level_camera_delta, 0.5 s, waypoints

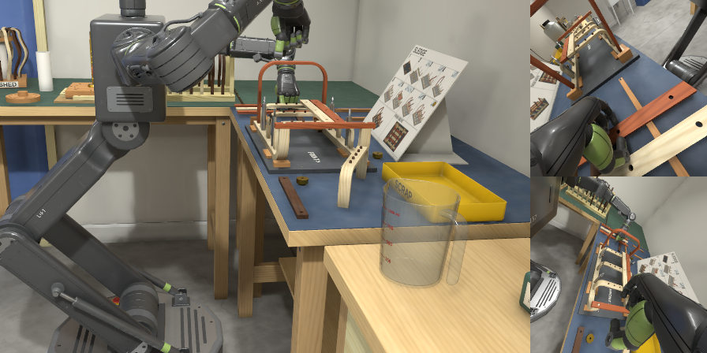R 41 151 1219, 0 100 0, 19 0 98, 24, tips 17 19 106, 16 74 107, 6 43 74, -10 41 66, -21 39 59. L 66 414 1873, -8 100 6, -14 -7 99, 12, tips 18 -28 107, 17 -64 108, 6 -45 63, -10 -43 56, -22 -42 51. Base. Camera 1264, 1 33 95, 100 -4 0

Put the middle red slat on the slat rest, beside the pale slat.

R500500499500500501499t500499500i500500500m500501499l500500500 L501491500500500500511t499509500i499491499m500501503r500501502l500501501 B500500500
